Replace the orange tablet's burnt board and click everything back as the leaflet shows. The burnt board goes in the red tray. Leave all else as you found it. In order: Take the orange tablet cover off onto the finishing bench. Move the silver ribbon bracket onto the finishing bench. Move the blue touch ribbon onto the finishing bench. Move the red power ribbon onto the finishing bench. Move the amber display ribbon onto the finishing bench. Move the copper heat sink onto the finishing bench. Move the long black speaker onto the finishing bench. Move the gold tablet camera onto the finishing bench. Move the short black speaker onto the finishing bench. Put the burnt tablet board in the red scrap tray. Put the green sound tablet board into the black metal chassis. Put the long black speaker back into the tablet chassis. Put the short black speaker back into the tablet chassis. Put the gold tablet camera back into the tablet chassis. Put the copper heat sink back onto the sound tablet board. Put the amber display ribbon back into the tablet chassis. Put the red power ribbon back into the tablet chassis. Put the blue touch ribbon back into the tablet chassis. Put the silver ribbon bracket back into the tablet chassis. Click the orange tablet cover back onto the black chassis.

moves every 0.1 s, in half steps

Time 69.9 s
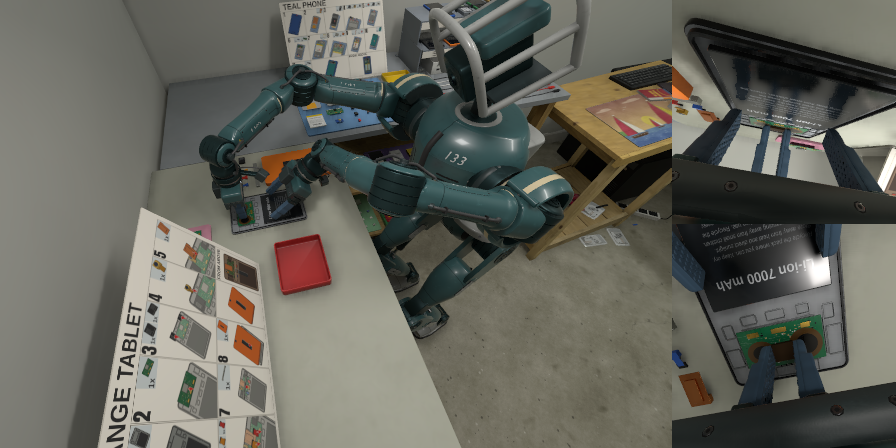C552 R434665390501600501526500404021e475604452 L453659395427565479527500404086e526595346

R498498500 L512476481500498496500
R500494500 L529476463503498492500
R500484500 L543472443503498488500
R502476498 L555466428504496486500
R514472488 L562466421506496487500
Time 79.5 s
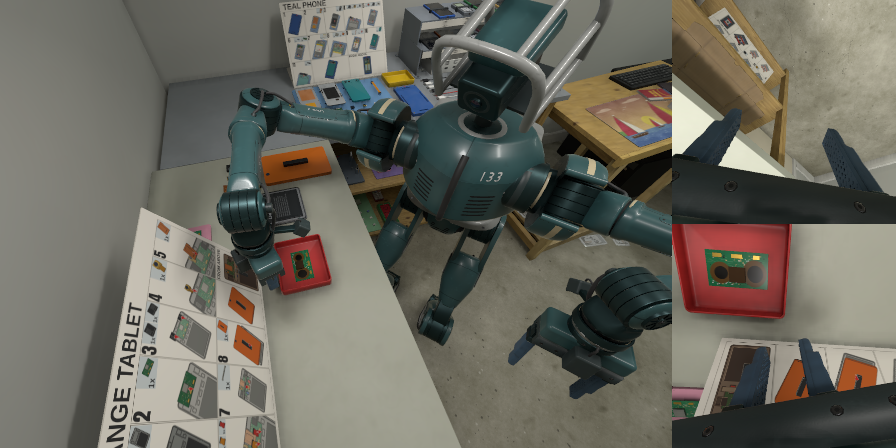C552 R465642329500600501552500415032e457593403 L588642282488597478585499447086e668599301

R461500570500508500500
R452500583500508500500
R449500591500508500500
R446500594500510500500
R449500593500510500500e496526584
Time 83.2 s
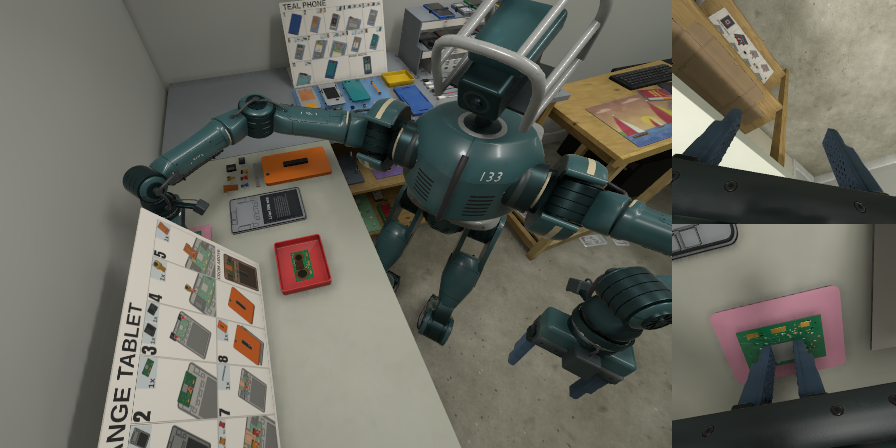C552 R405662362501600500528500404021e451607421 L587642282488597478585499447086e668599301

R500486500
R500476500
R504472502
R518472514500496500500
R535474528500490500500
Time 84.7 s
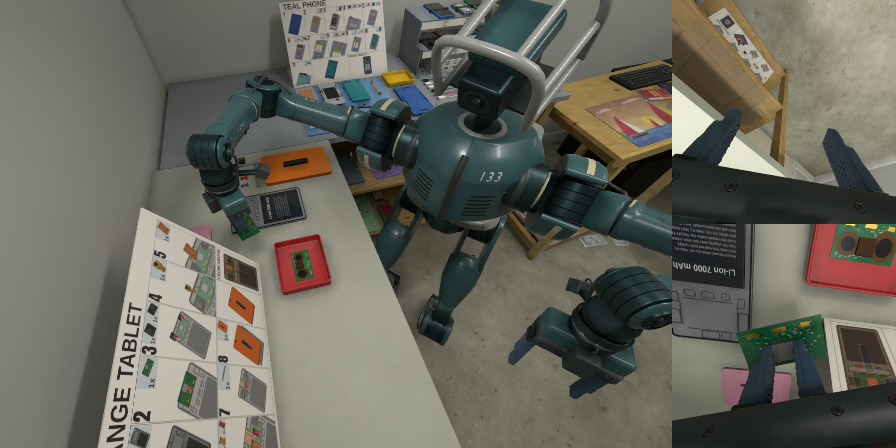C552 R445642360500600501559501419021e453602433 L587642282488597478585499447086e668599301

R551498407498480498500e502468418
R550500405498480500500e508468416
R549500407500482500500e512474413
R547500411500482500500e516480415
R539500424498484500500
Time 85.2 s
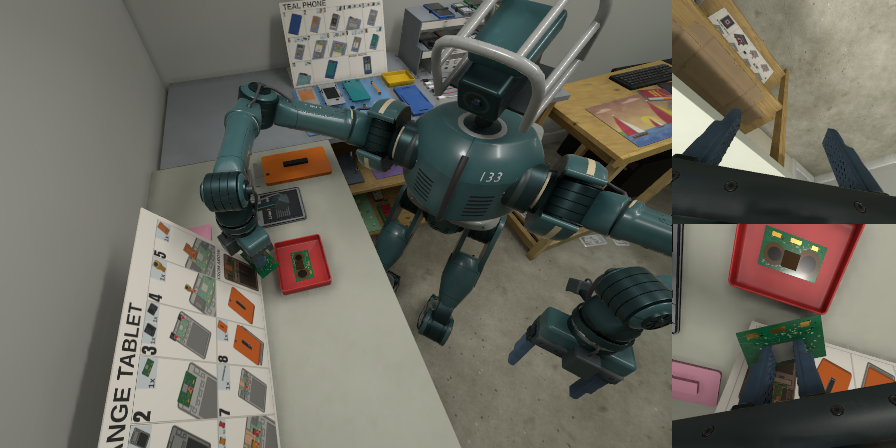C552 R458642336501600501572500431021e455594410 L587642282488597478585499447086e668599301

R531500445498488500500
R518500470498494500500
hold
hold
hold
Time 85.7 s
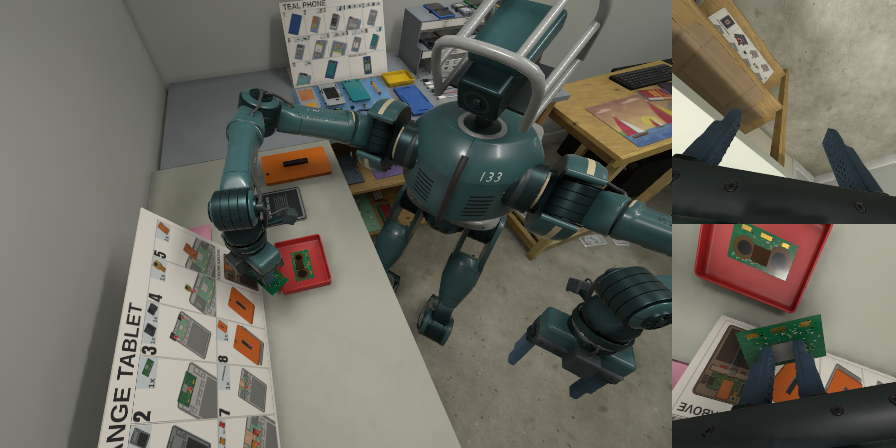C552 R462642328501600500576499435021e457593403 L587642282488597478585499447086e668599301

hold
B500500499
B499500493
B498499481
B497499466
B497498453
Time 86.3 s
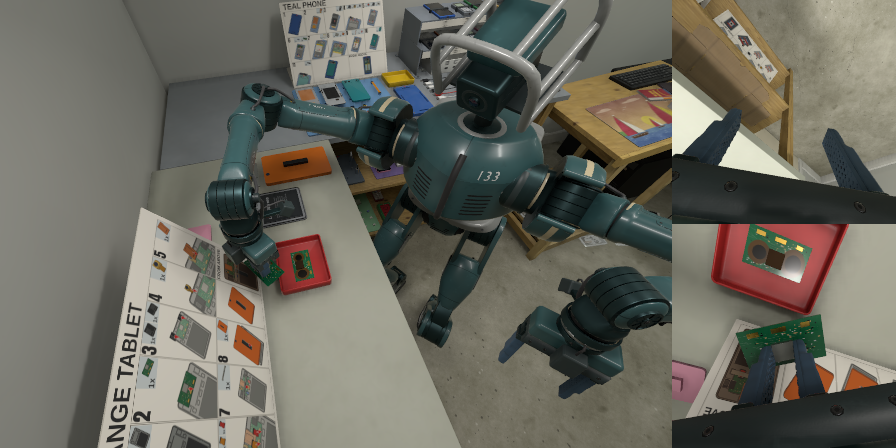C552 R459642336501600501573500431021e457593410 L581642282487597479582499443086e663599298

B496498443
B495498435
B494498428
B493497424
B493497424
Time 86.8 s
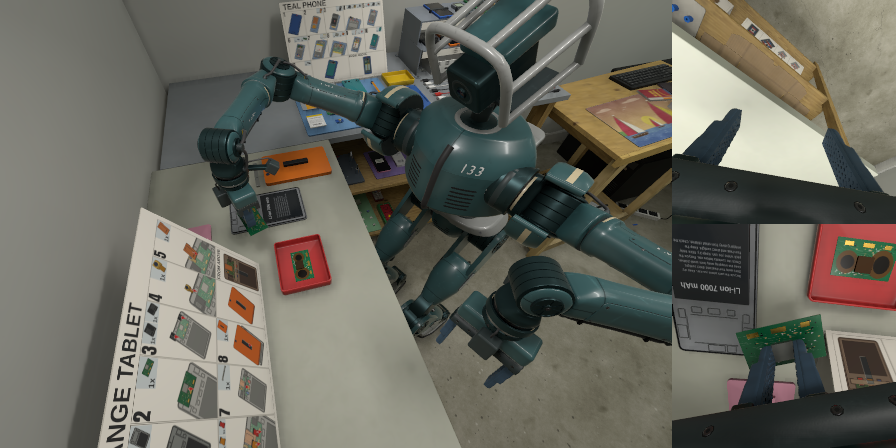C552 R447642371501600500554499416021e464593444 L553642289482597483566499425086e636599284

B494498426
B495498430
B495498438
B496498448
B497499459
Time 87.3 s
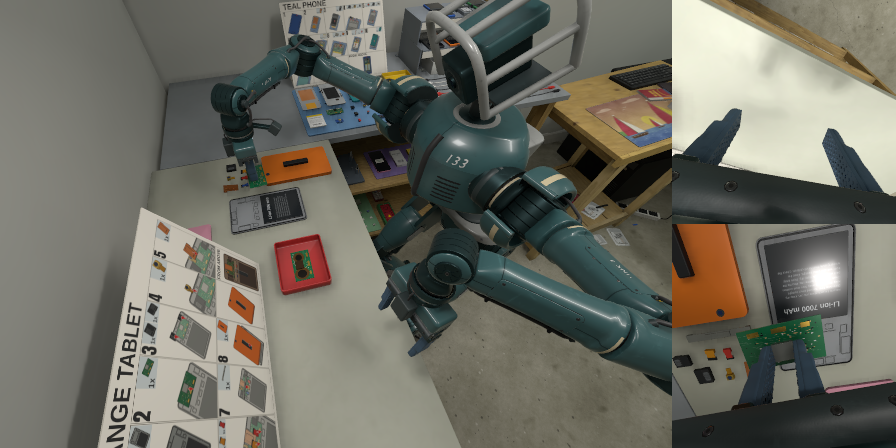C552 R444642407501600500532499405021e478593474 L527642303479597487546498411086e606599278

B498499472
B499499486
hold
hold
hold
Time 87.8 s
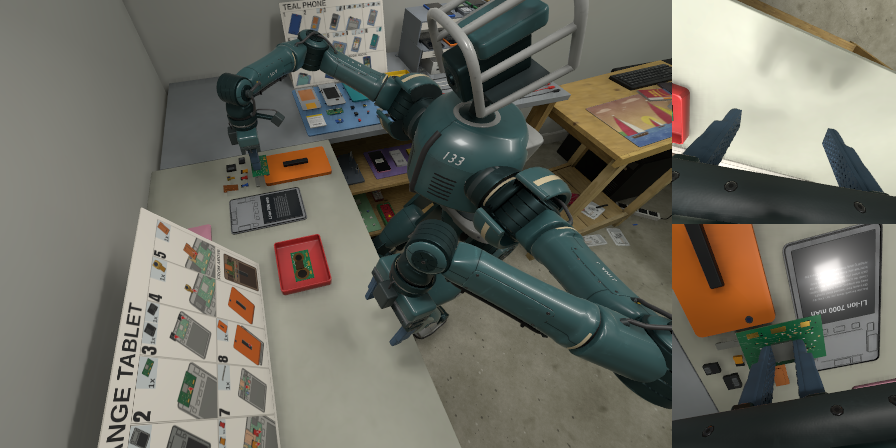C552 R444642415501600500527499404021e482593480 L522642307478597489541499409086e599599277

hold
R492512483 L487502523500502504500
R484526464 L472506547497502508500
R476540445 L455508571495504511500
R470548432 L445510586494504515500
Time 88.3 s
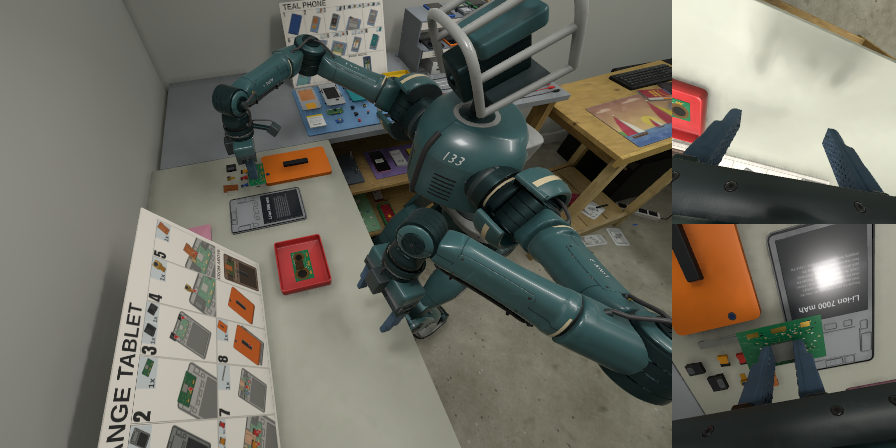C552 R441647409502600500527500404021e479595473 L516643315473595487540499408086e592596279

R469552424 L440512594496504516500e414458530
R469552426 L440512596496504516500e409456539
R475544439 L442510598494506517500e406462547
R481534453500500502500 L442510598494506517500e403470555
R489526476 L440510598496506518500e404476561
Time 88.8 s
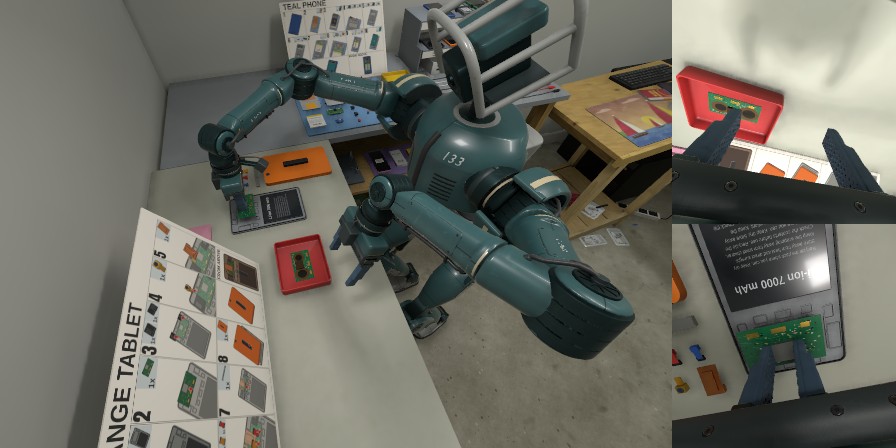C552 R435659391502600500527500404021e475601454 L501646340459590483536499407086e567585290

R495518493 L440510598496504518500e407480569
R498510500 L440510598496504518500e412486578
L440510596494506517500e418492583
L440510596494506517500e423498588
L440512596496504518500e429502590
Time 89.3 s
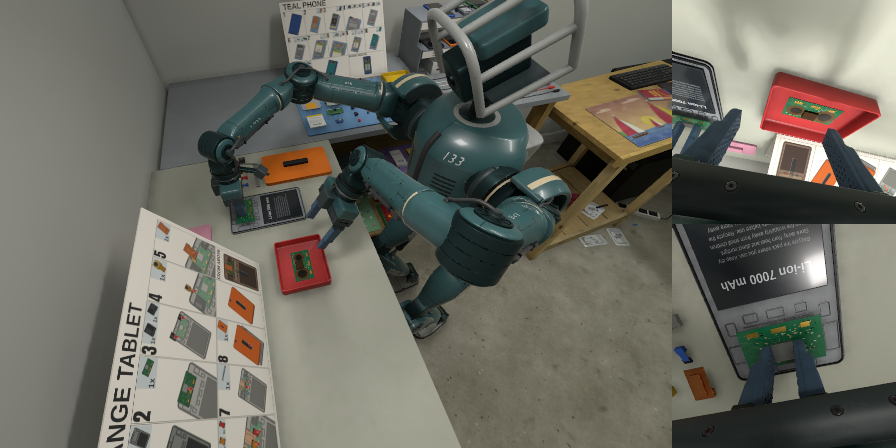C552 R434662390501600500527500404021e475602453 L485649366445581481532499405086e544582311

L440510596496504518500
L440510596494506517500
L440510596494506517500
L443510592494504517500
L451508577496504514500
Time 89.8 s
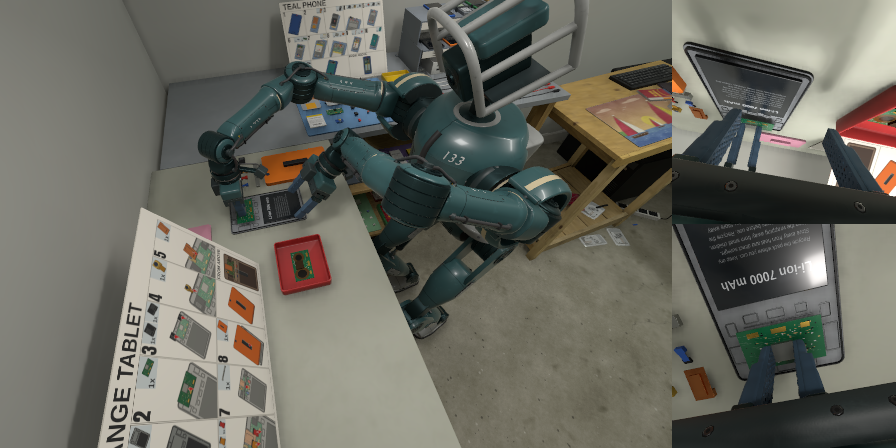C552 R434662390501600500527500404021e475602453 L470652391433571479528499404086e530586336

L463506556497504512500
L478502530
hold
hold
hold
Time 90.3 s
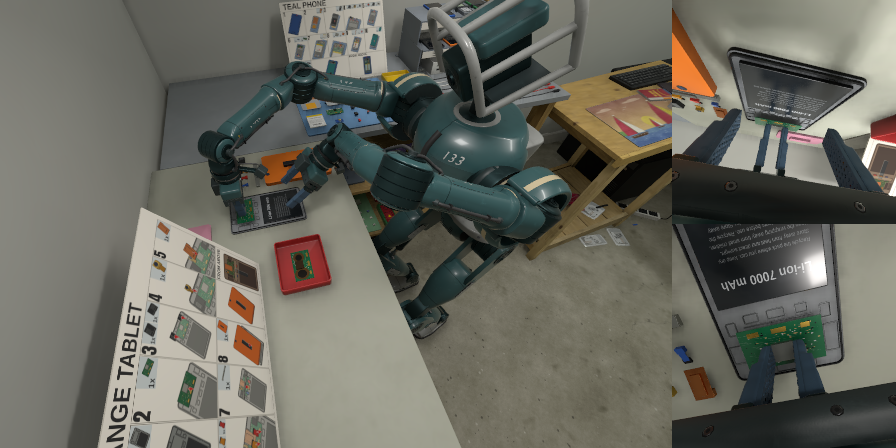C552 R434662390501600500527500404021e475602453 L464653399429567479527499404086e527588345

hold
hold
hold
L498500498
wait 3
R500508500
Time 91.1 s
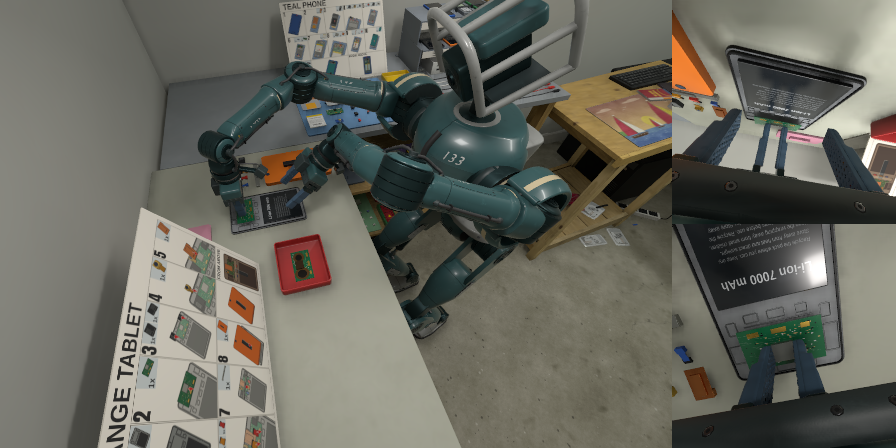C552 R434662390501600500527500404021e475602453 L464653398429567479527499404086e527588344

R498514502502502500500
R498512502
R500506500
R500506500
R500508500
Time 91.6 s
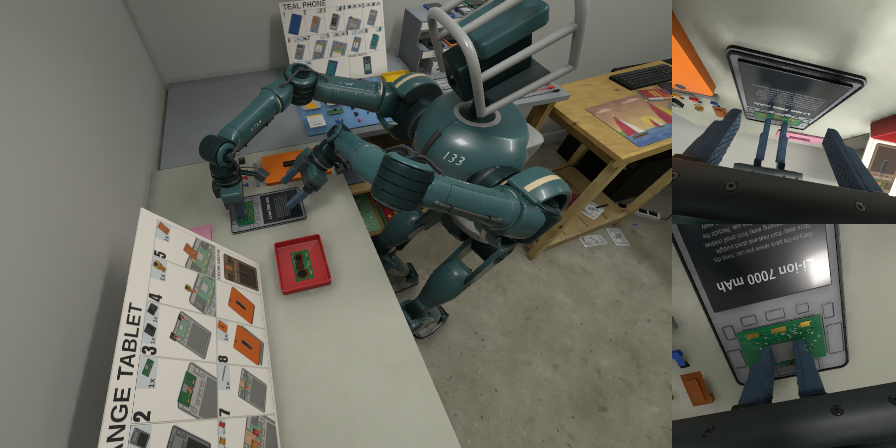C552 R434664391501600501526501403021e475603452 L464653398429567479527499404086e527588344

R500512500
R500516500 L500500500
R498510500 L500500500
R498502500
hold
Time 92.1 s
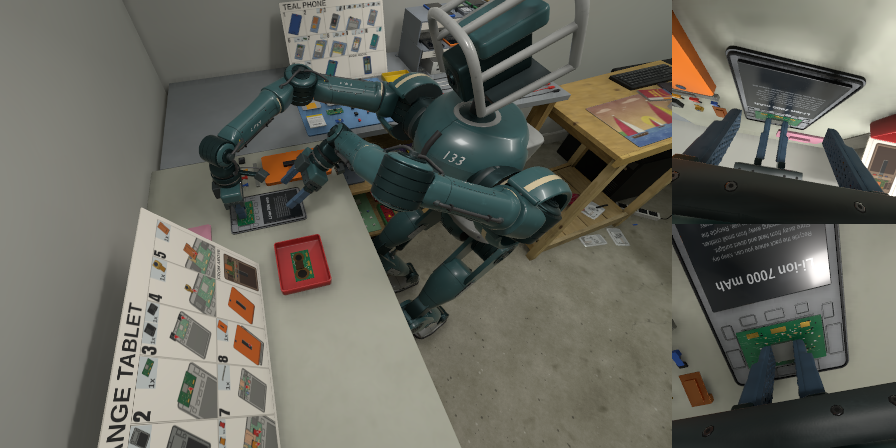C552 R434665390501600501526501403021e475604452 L464653398429567479527499404086e527588344

R498502500
hold
hold
R498502500500500500510 L486494496
R498500500500500500509 L471490492
R498492500 L457506489
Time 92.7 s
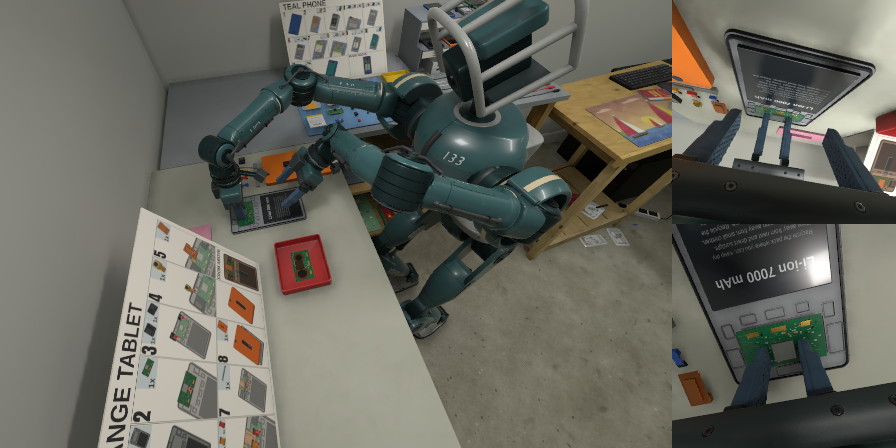C552 R433665390501600501526501403030e475604452 L460652397429567479527499404086e527588344

R500484502500500500505 L451524488
R494482519 L461534489
R485486541 L475532493
R476484566 L488530497
R470484581 L496526500
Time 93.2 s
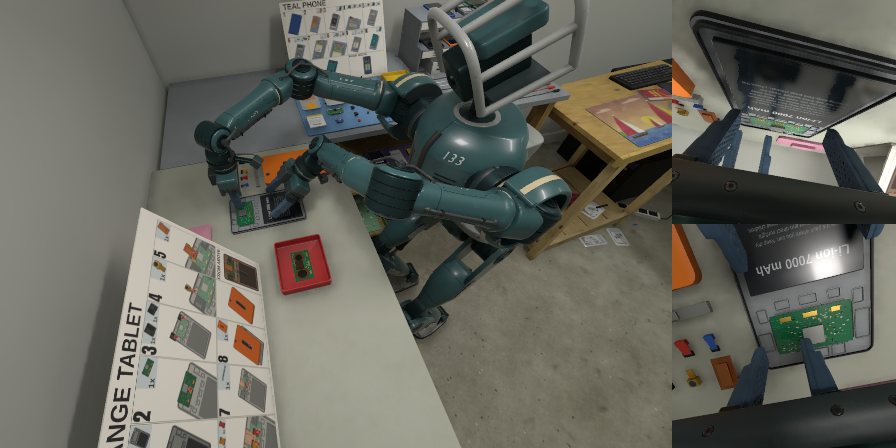C552 R429660401501600501526500403035e475602458 L453660395429567479527499404086e524595345

R467486589 L500526502
R467490589e508494551 L500524502
R465494589
R465500589 L502520498
R465506590
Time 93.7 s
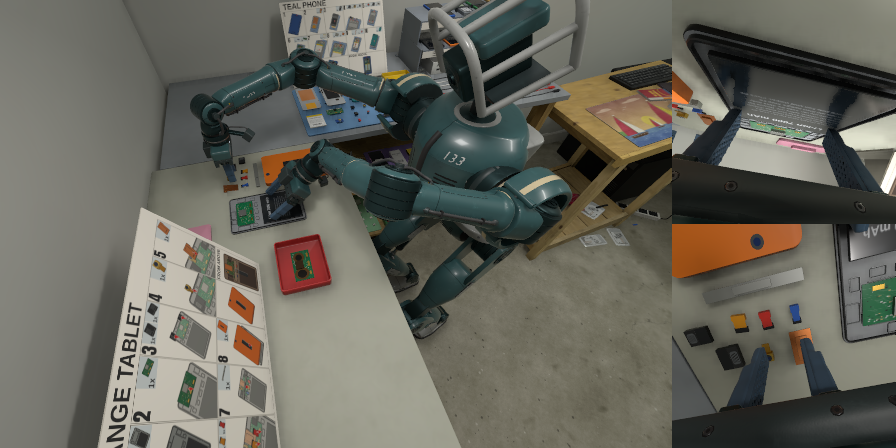C552 R421658424501600500526500404035e477602472 L452661395427566480527500404086e524596345

R466506587
R471508573
R479510554
R487512529
R493514509
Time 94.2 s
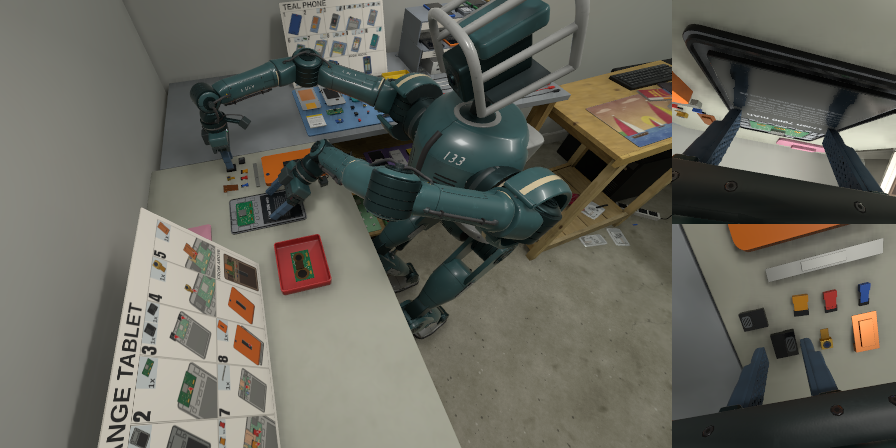C552 R415660439501600500526500404035e478605479 L452661396427566480527500404086e524596345

hold
R498506500500502500500
R498502500
hold
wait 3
R496502498
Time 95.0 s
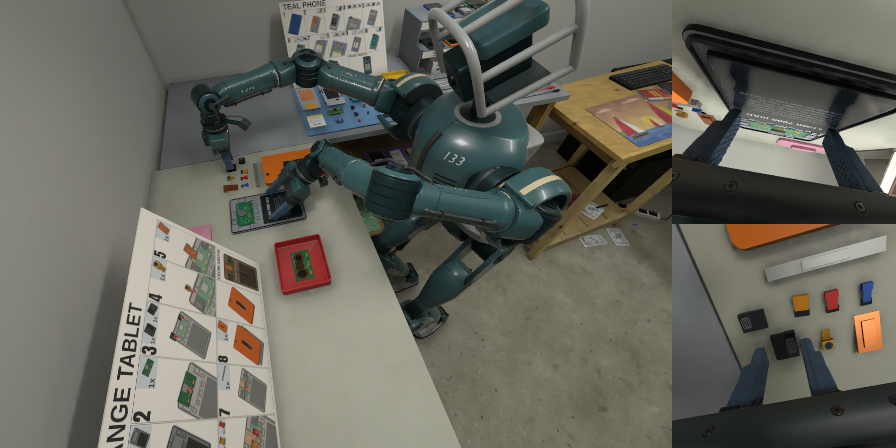C552 R415661439501600501525500403035e478605479 L452661395427566480527500404086e524596345

hold
R498504500
hold
hold
R498510500 L504518500
R500516498500498500500 L502516500
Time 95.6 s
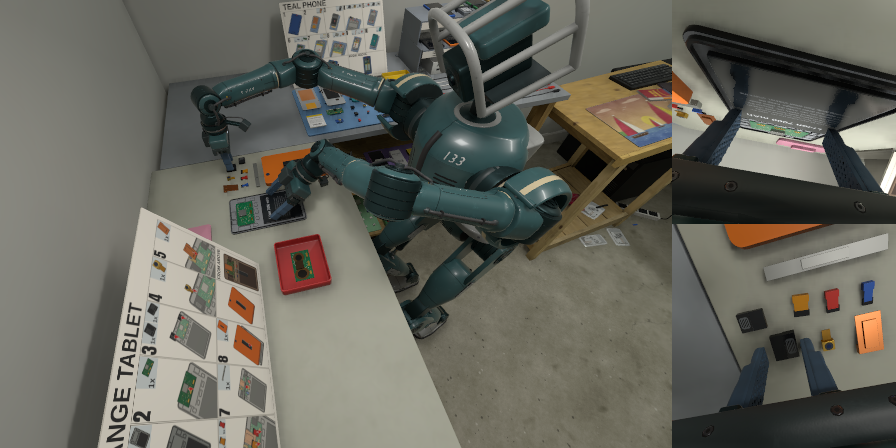C552 R415662438501600501526500403035e478606479 L453661396427566480527500404086e524596345

R500516500
R498512500
R498510500
R498508500
hold
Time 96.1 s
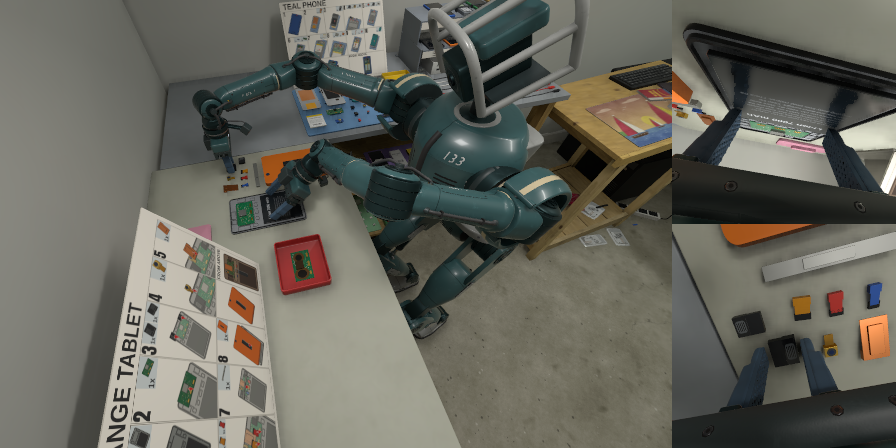C552 R415665438501600501526500404035e477607479 L452661396428566480527500404086e524596345

hold
R500502500500500500465
hold
hold
hold
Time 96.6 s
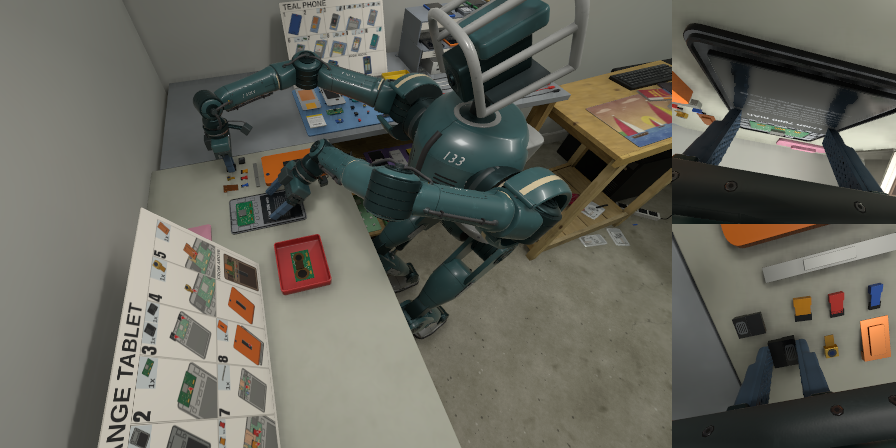C552 R415665438501600501526500404026e477607479 L452661396428566480527500404086e524596345

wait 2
R498492500
R498484496
R507482479
R515488457
R522488434e495484471
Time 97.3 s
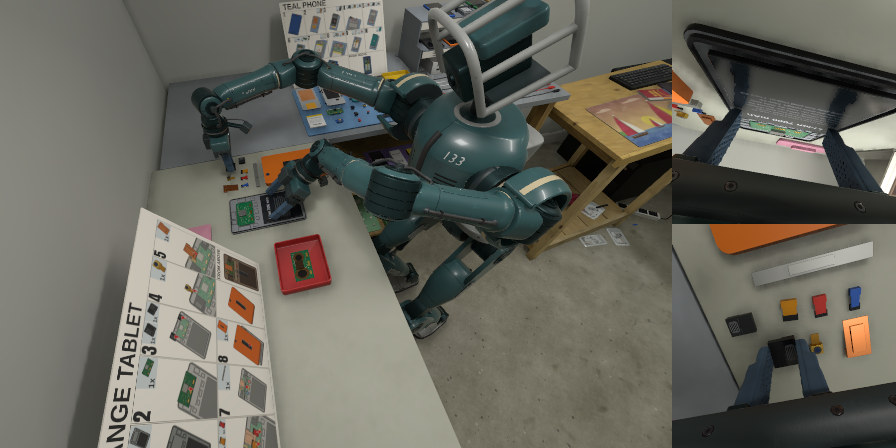C552 R417661434500600501526500404026e477605478 L452661396428566480527500404086e524596345

R528486417e495480461
R531486411
R533492409
R531496409
R531498407
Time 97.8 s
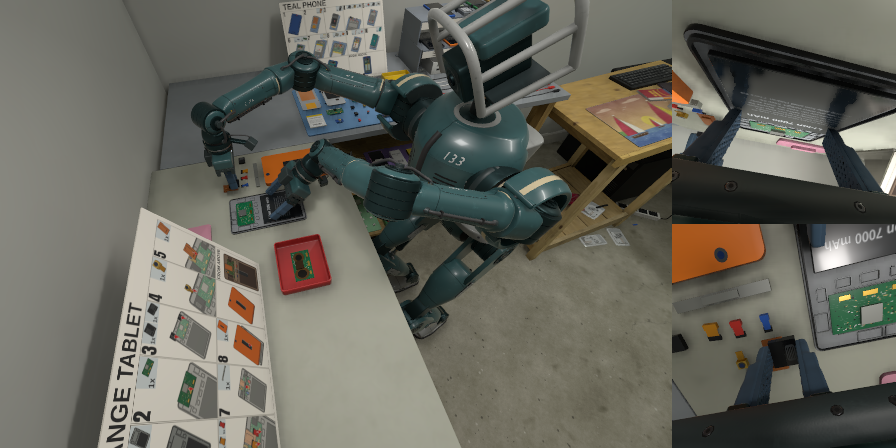C552 R425658411500600501526501404026e476602466 L452661396428566480527500404086e524596345

R531500409
R533504409
R533508409
R531512411
R525514424e505500440
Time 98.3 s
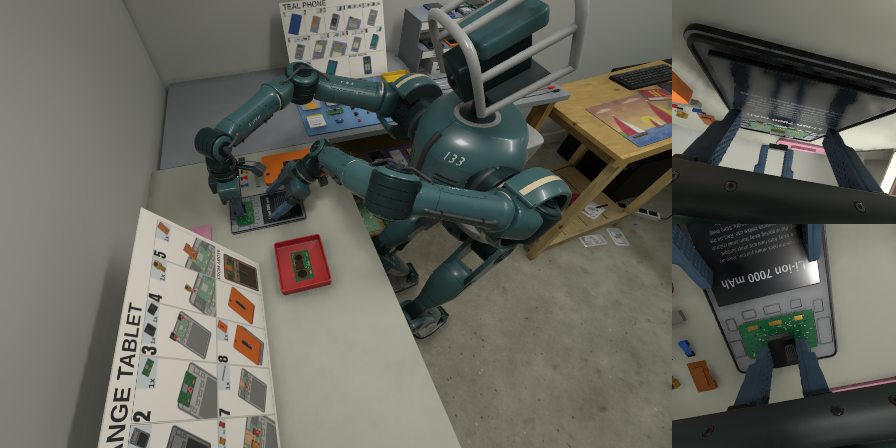C552 R434659387501600501526501404026e475602449 L452661396428566480527500404086e524596345

R519512446
R510512471
R501518490
hold
R498506502
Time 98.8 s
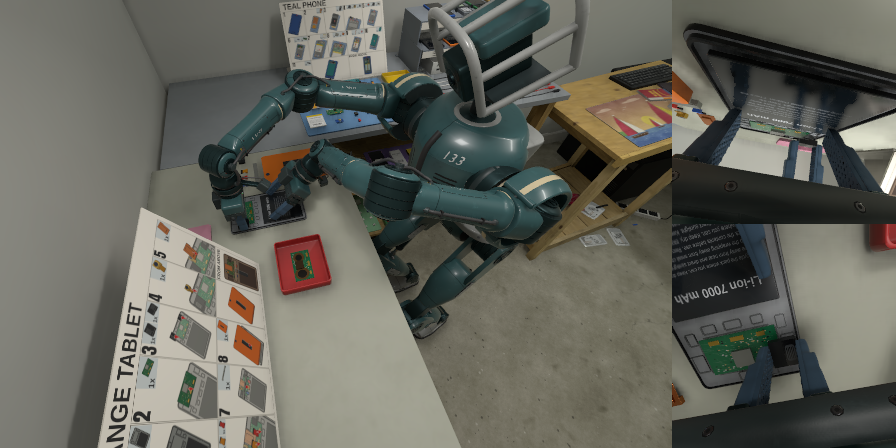C552 R437663380501600501526500404026e476603443 L452661396428566480527500404086e524596345

hold
hold
R498504502
R498506502498500500500
R498508500
R498508500
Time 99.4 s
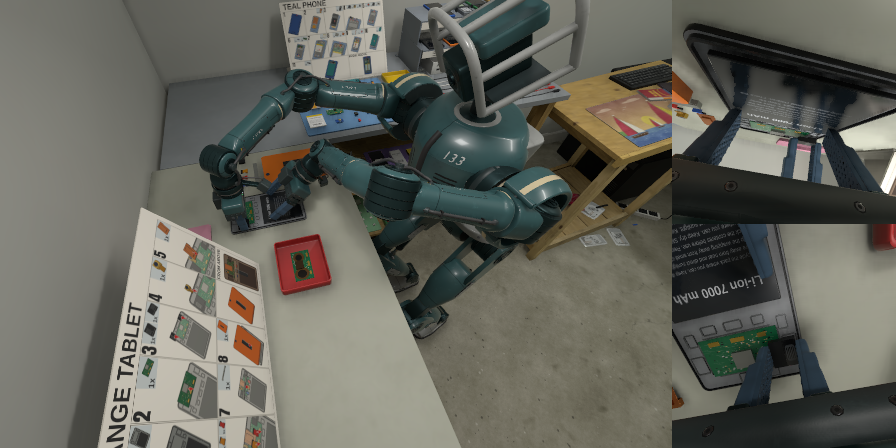C552 R437663380501600500526500404026e476603444 L452661396428566480527500404086e524596345

R498510500
R498512500
R498516500
R500522498
R502522498
